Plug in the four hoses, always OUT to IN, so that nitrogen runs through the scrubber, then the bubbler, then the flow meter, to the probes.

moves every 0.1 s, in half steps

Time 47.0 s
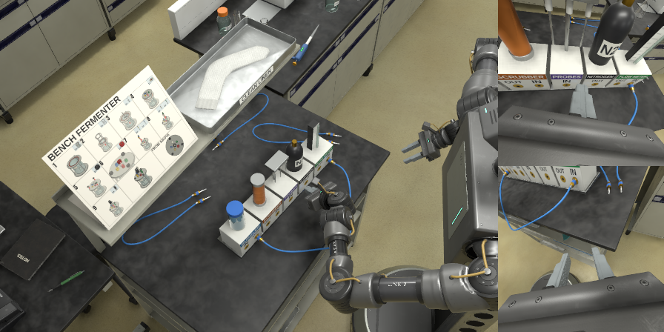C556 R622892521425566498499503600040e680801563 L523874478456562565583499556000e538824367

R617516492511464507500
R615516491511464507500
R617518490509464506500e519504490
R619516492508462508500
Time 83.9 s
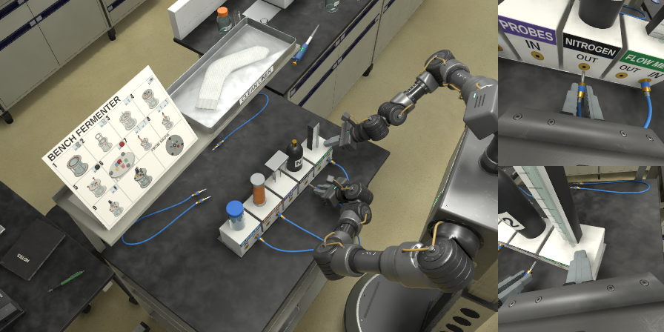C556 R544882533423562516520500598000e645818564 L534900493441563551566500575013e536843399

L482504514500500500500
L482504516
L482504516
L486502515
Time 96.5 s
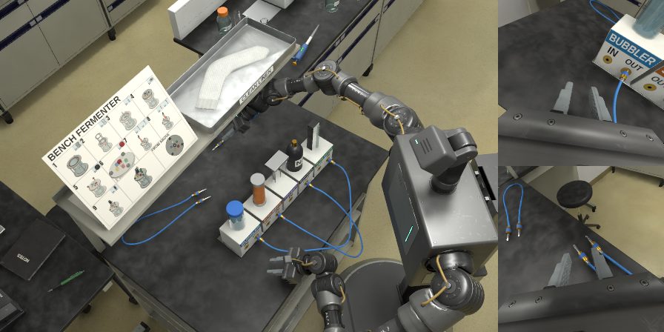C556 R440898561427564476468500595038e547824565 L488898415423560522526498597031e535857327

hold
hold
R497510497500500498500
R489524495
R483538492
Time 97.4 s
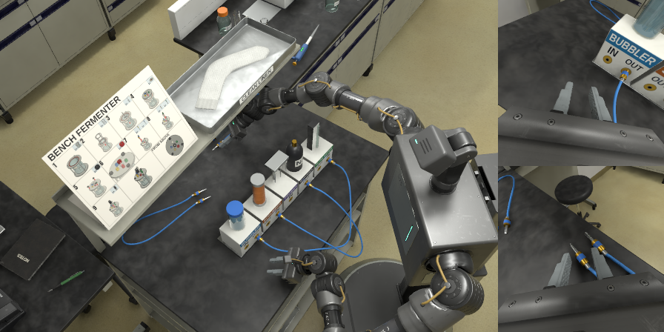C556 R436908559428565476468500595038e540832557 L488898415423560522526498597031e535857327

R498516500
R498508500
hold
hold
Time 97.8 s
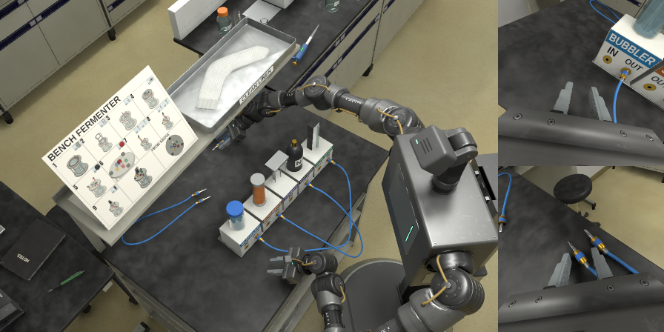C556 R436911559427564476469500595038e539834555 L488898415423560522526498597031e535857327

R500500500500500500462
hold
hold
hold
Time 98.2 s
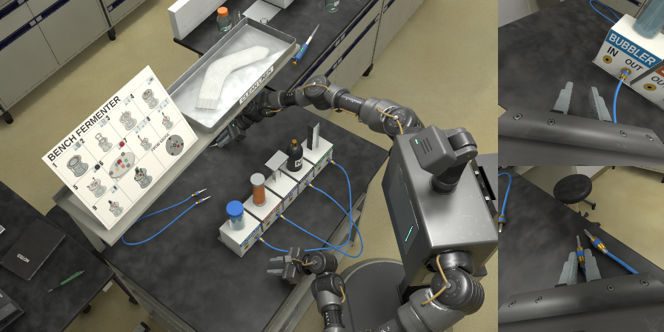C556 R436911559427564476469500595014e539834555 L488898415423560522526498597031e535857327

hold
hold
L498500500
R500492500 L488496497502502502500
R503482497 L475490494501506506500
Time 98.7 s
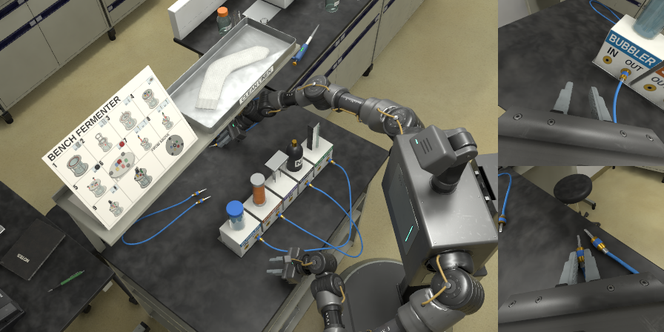C556 R436910559427565476469500595013e539833556 L487898415423560522526498597031e535857327

R501472486500496500500 L453482489504512509500
R500466471500492500500 L438476486508516512500
R498466448500488500500 L431474480510516510500
R495472425500482500500 L433474480510516510469
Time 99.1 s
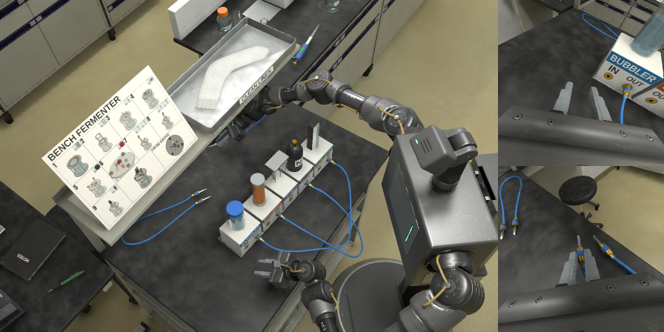C556 R436904553429565473465500594013e541829559 L475894413421553532535496594031e537856320

R489480403500478500500 L446480484508514508500
R486488390500474500500 L464486488507510506500
R488492384500472500500 L483492494
R490494393498474502500
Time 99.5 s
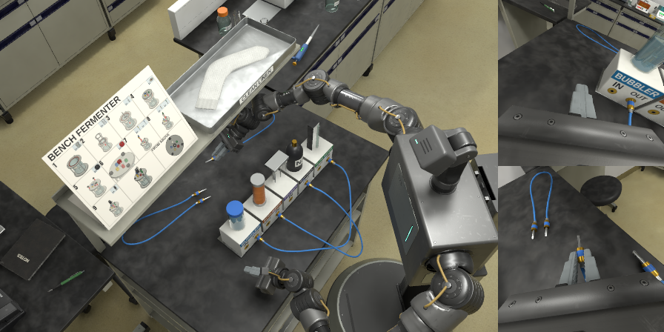C556 R434901532434565461449500586013e537827556 L467891410422548540542493591000e537853316

R495494413498478502500
R501496434497480503500
R506496464497486503500
R508498483497492503500
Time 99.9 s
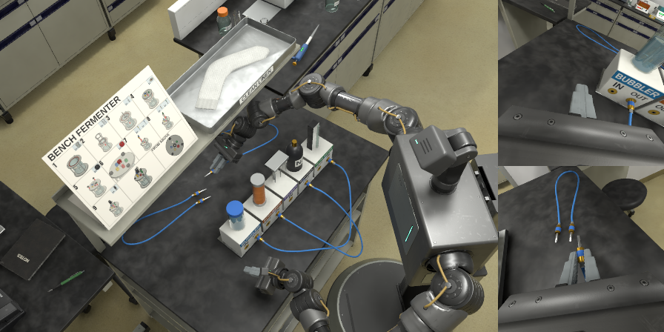C556 R434901518439563451438500578013e534828553 L467891410422548540542493591000e537853316

R505498495
hold
hold
hold
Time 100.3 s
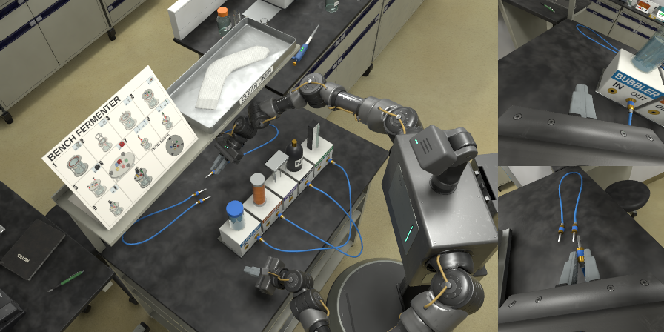C556 R434900517439562450437500577013e534828553 L467891410422548540542493591000e537853316

B497500497
L500498500 B488500489
B474501478
R507494506 L505494503 B460501466
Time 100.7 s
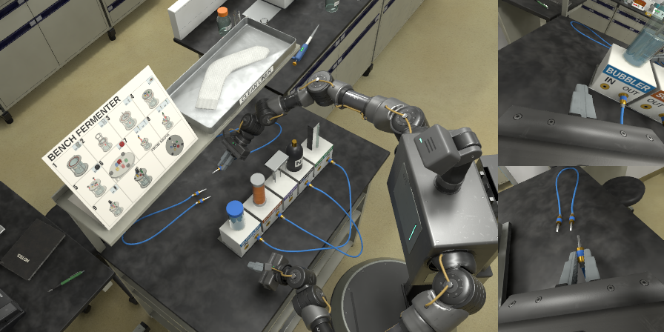C556 R444901525438562453440500580013e543828556 L473891417424548543546493589000e539853319

B449502457
R511492505 B441503450
L504498501 B436503445
B435503446
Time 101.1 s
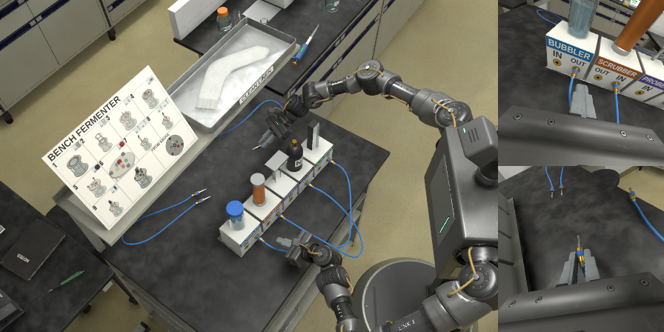C556 R487901551431562462452500588013e586828566 L499890439431548554558493581000e548853332

B437503448
B443503452
B451502459
L497502497 B462501469
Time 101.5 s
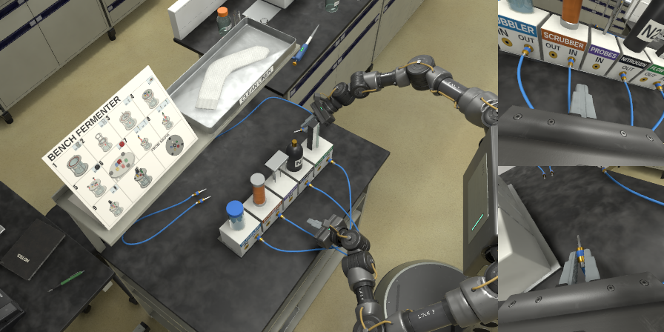C556 R529900567426561472465500593013e631828569 L526890455438548563568493573000e560853343

R493502496 B475501480
L493504496
R490504498
hold
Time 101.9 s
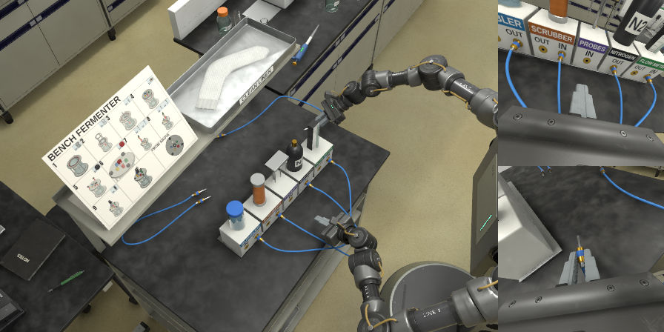C556 R535900569426562474467500594013e642828569 L530891456440548564570493571000e564853344

hold
hold
R506496499
hold
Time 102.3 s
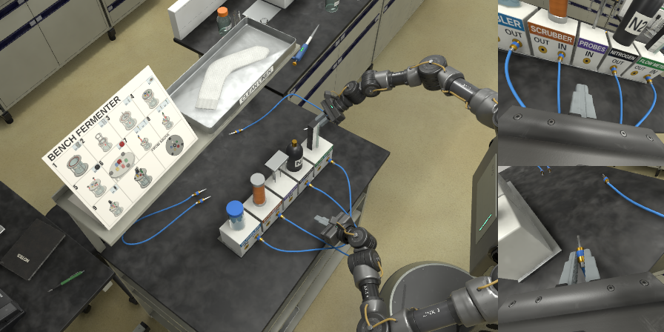C556 R536900569426562474467500594013e642828569 L530890457440548564570493571000e564853345

hold
hold
hold
hold
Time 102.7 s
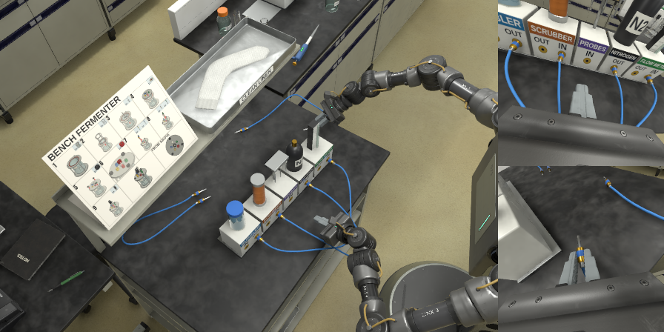C556 R536901569426562474467500594013e642828569 L530890457440548564570493571000e564853345

hold
hold
R504490499500498498500 L489498502498504502500
R511478496500496498500 L479494503495508503500
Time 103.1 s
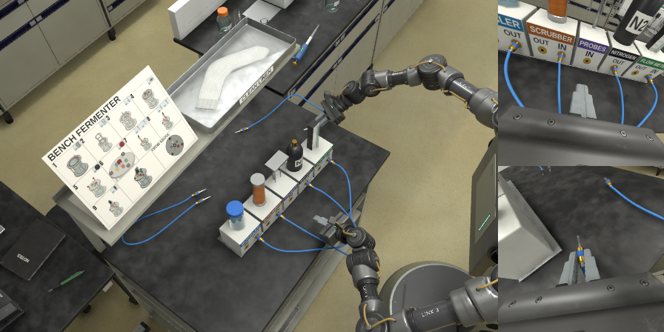C556 R536899569426562473466500594013e642828569 L529890457441548565571494570000e563852345

R521460488503490497500 L458490503493514505500
R532448477501484496500 L441488505491520504500
R542434460500476498500 L421482506487524503500
R552428444500470498500 L408480508485528501500
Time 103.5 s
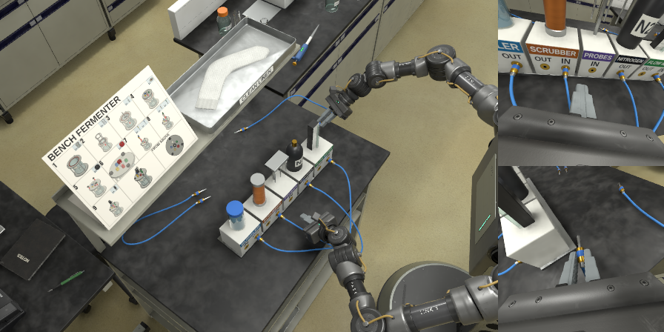C556 R543888563431564465454499589013e648820573 L515888458449552569581501559000e558844346

R560432428500466498500 L402472506486528497500
R564444416498464498500 L405466501487526493500
R567454407498464500500 L408456497488526491500
R564462402500464500500 L413454492488524491500
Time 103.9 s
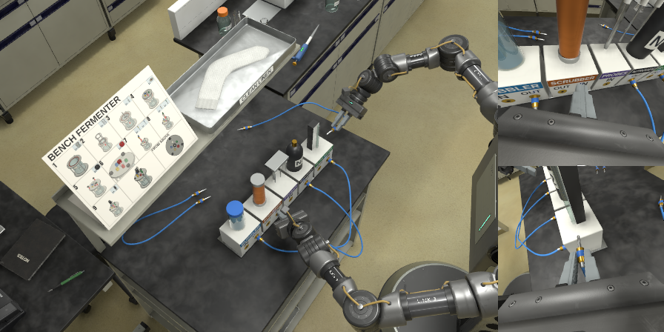C556 R556877546442564450435500576013e657813577 L496880458465560572591502542000e552830353

R550468397500464500500 L425460495491518494500
R535474393498466500500 L438472500493514494500
R515478389498468500500 L454494506495510497500
R497482387500472500500 L465508510498506500500
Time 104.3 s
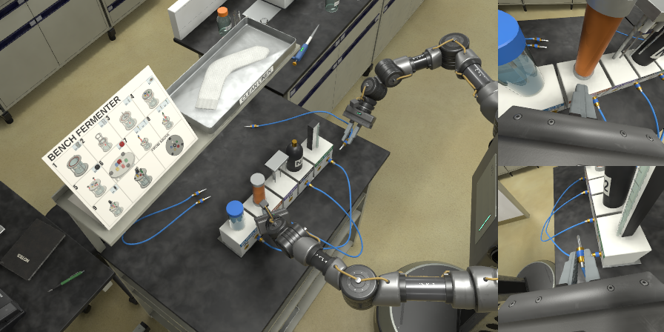C556 R562872524455564438419500558013e656811577 L484876459475564572594500533000e549819367

R479488386500478500500e432500482 L481526512498502500500
R468496388500486500500 L489530512
R460506390500498500500 L498534508500500500500
R454514397500508500500 L500530502
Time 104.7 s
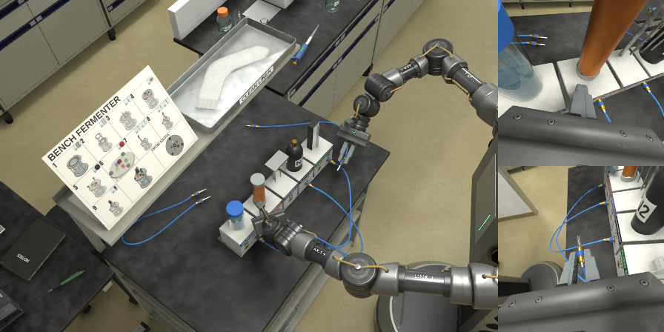C556 R555872501459564435415500553013e642813572 L482882461475564573595500532000e551821376

R447522402500520500500 L500524500
R443528407500528500500 L500526498
R445530418500534500500 L502530498
R448530431498536500500 L500532498
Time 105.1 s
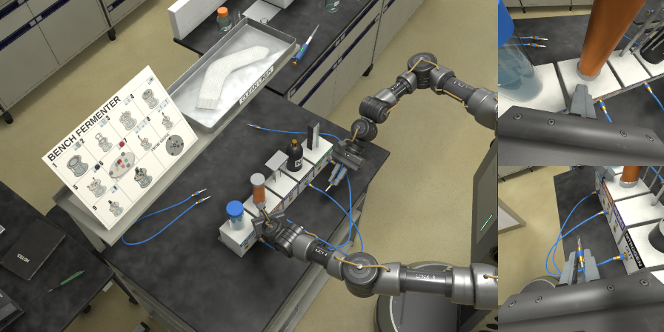C556 R545877483448564444427500568013e628820564 L482882461474562574595501532000e551822377

R457530447500538500500e454532461
R463526463500540500500e461528464 L502534498
R472522477500540500500e470528469
R477520482500540500500e472526469
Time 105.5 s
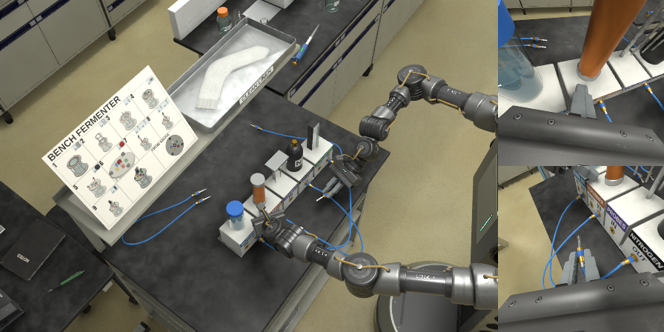C556 R539882475434564460448500585013e620827556 L482882461474562574595501532000e551823377

R478520487500540500500e469524464
R478522487500542500500e466524461
R480520487500540500500
R480518487500540500500
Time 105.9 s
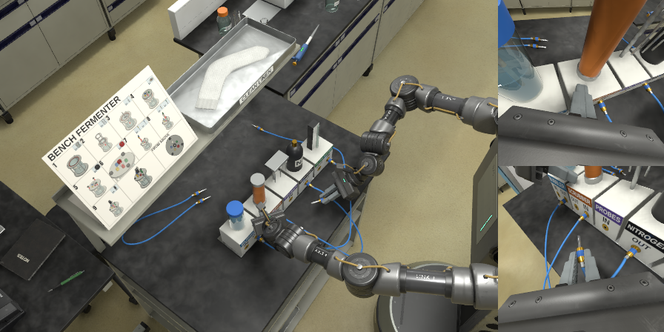C556 R536885472426564480474500597013e613832548 L481882461474562574595501532000e551823377

R480518489498540500500
R479518491494540499500
R481518494492538500500
R481518496490538500500
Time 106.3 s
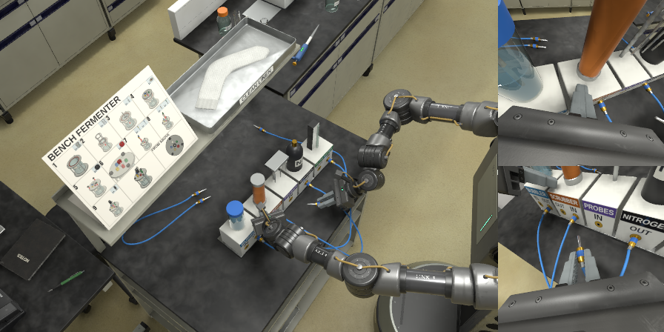C556 R533888470422563499502504600013e607838538 L481882461474562574595501532000e551823377

R480514499485538501500
R479514501484538500500
R481514502485536503500
R480514499485536503500
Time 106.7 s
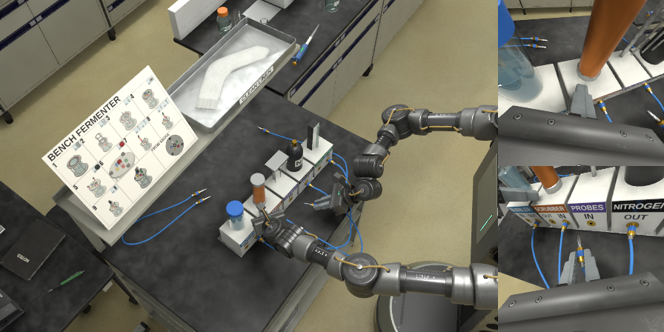C556 R530890470423563512527515595013e606847528 L481882461474562574595501532000e551823377

R480514499485538505500
R480514499484538507500
R481514502486536509500
R481514504488534508500
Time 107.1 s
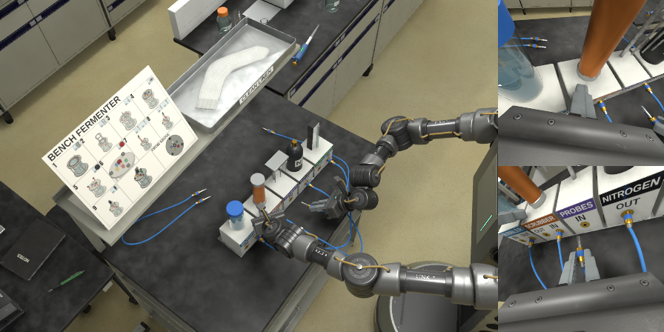C556 R527893470425561525550527582013e605853520 L482882461474562574595501532000e551823377

R478518507488530506500
R475522509490526506500
R474528515493518505500
R476528515496510501500
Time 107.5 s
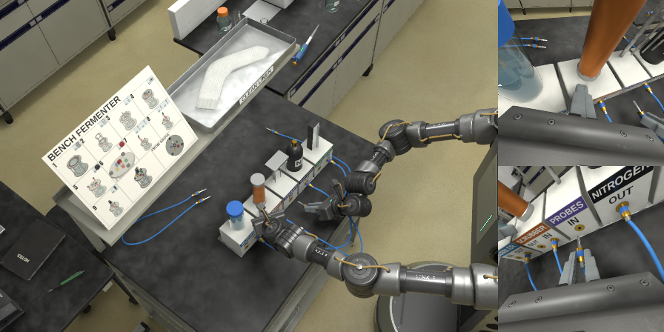C556 R523897472427560534561534571013e602852515 L482882461474562574595501532000e551823377

R480524514
R486518509
R488510506
hold
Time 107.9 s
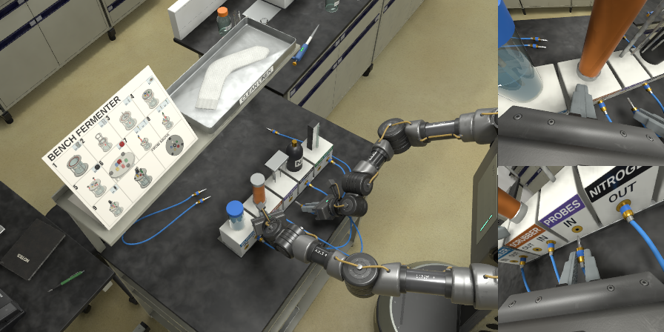C556 R521899473428560534562534571013e601850515 L482882461474562574595501532000e551823377

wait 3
R496506501
R494508501
R491508502
hold
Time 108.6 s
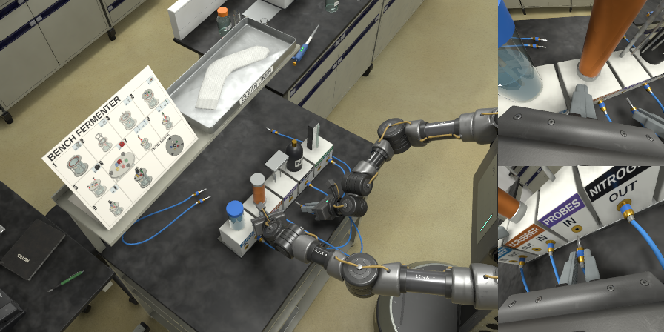C556 R520900473428560534562534571013e601850515 L482882461474562574595501532000e551823377

hold
hold
R493506505
R488508508498500498500
R483506512497500497500
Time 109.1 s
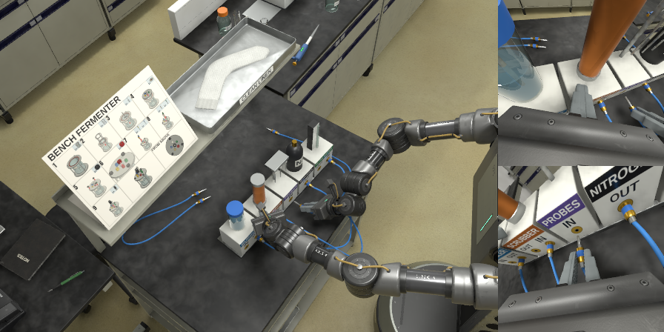C556 R519900474428561533562534571013e601849515 L482882461474562574595501532000e551823377

R478504514
R478504515
R478504515
R480504516
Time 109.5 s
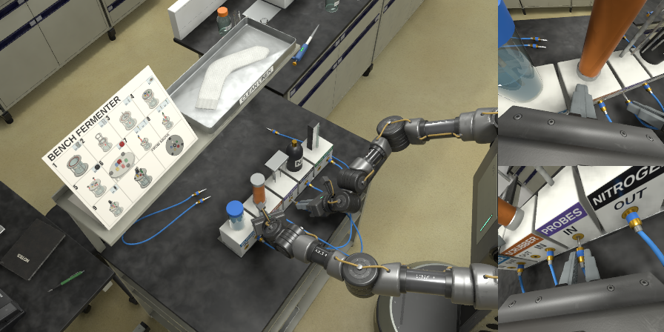C556 R516900477428562533562535570013e600848516 L482882461474562574595501532000e551823377

R483504512
hold
hold
hold
R485506513
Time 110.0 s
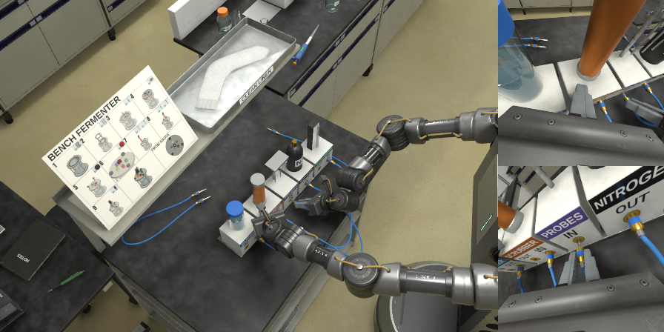C556 R515900478428562533562535570013e600847516 L482882461474562574595501532000e551823377

R475504521
R469504526
R469504528
R466504531
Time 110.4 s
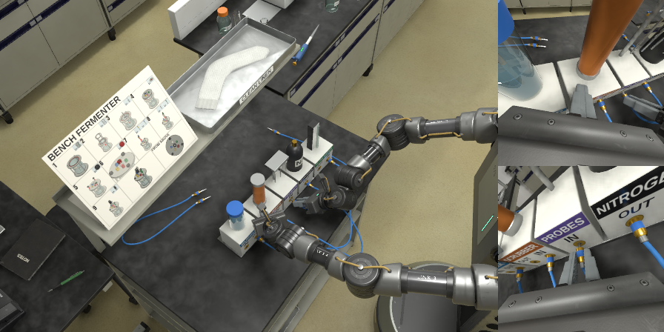C556 R513900479429563532562534571013e599846516 L482882460474562574595501532000e551823377

R461504534
R459504536
R460504538 L497534503
R466504533
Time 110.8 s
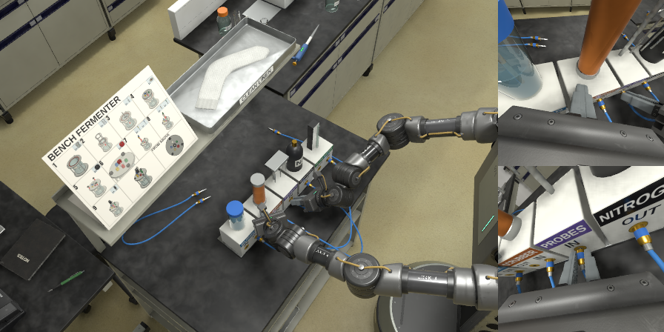C556 R511900481429563531562534571013e599845517 L482882460474562574595501533000e551823377

R471504526
R482504516
R490504510
R497504503
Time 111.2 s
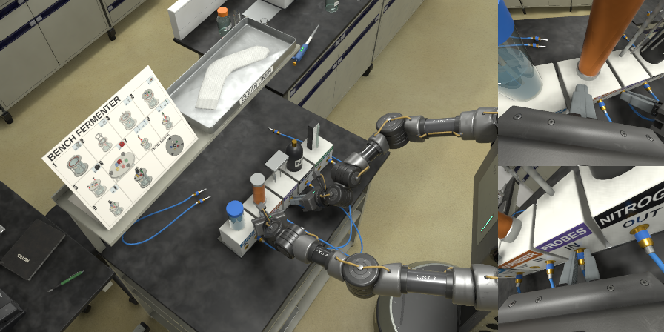C556 R510900482429563531562534571013e599844517 L482882461474562574595501533000e551823377

R503504497 L500534498
R503504495
hold
hold
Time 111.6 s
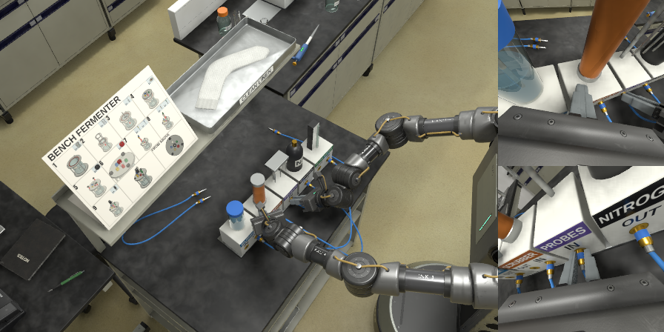C556 R510900482428561533562535571013e598844517 L481882461474562574595501532000e551823377

R498502500500500500500 L507534495 B500500500
hold
hold
hold
R496504501
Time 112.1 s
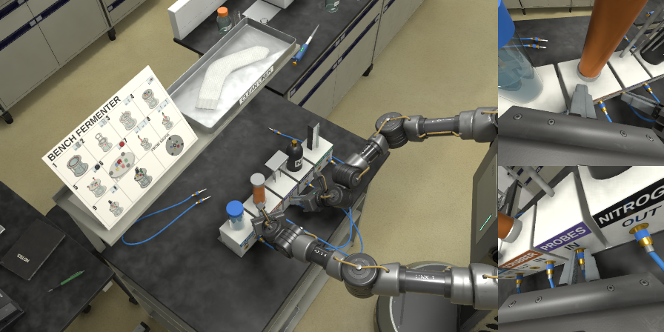C556 R510900482428561532561535571013e598844517 L481882461474562574595501532000e551823377

hold
hold
L502534498
R496504501500500500518
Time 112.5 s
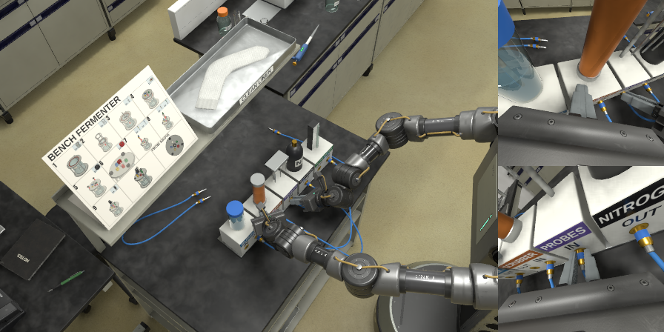C556 R510900482428561532562535571013e598844517 L481882461474562574595501532000e551823377

hold
hold
hold
hold
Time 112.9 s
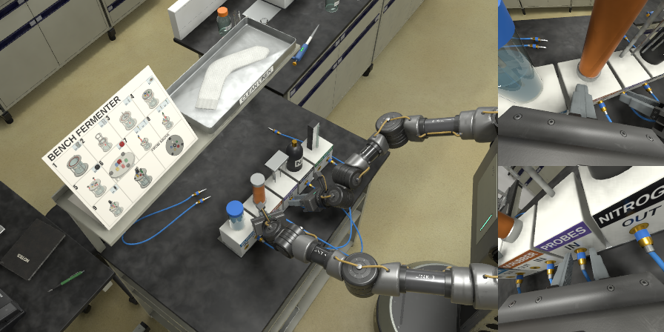C556 R510900482428561532561535571031e598844517 L481882461474562574595501532000e551823377

R500500498 L503528497
R506490491500500498500 L503518495495500497500
R512478491 L506502491497500497500
R518466492500498498500 L509482488500498500500
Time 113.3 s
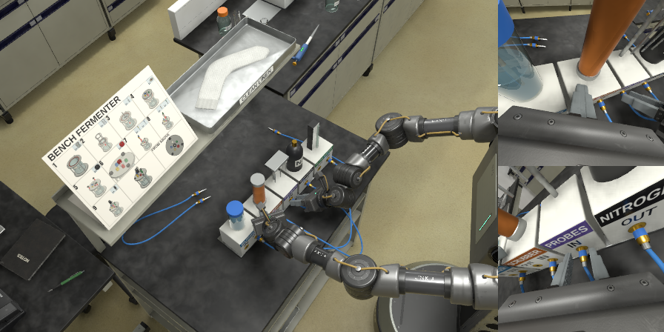C556 R512898480428562532562535571031e599845517 L482882460475562574595501532000e550822374

R531462501500492500500 L518466484
R542462512500484500507 L533454481502496502500
R557474529500476498500 L552464477502494500500
R568488544500470498500 L565478474500492500500
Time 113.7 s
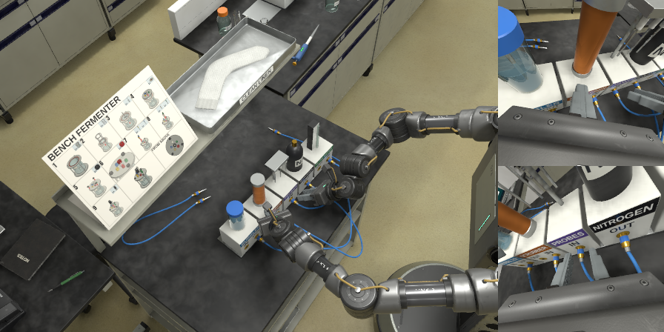C556 R520890483426562525554534577035e605847527 L488875457472561574594501535000e549821359

R574496554501464496500 L576490472500492500500
R579494557501462494500 L585494470500490498500
R586490557503462495500 L595494469500490498500
R592484556505462497500 L602492466500490498500
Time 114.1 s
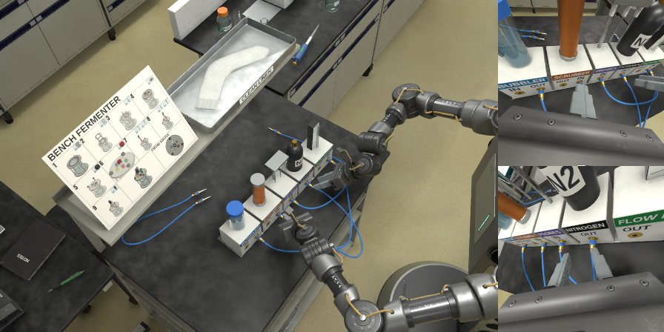C556 R536889494423564507534532589038e620840550 L505873451467562571591501542000e551824343

R596478555505462497500 L607492465500490500500
R597474553505462497500 L607492465500488500500
R597472551507464497500 L607492465500488498500
R595472551507464497500 L607492465500488498500
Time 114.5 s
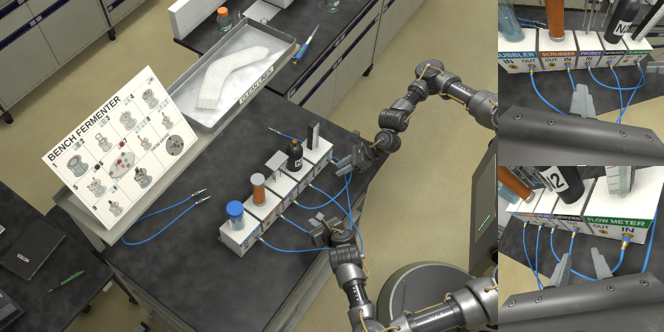C556 R555884505425565490511527596038e642831568 L527871443460562568587501550000e554827332

R596470549507464497500 L598494467500490500500
R597470551507464497500 L587496471500490500500
R588474547506468499500 L565496478500492498500
R577478542506472499500 L546498488e494488507
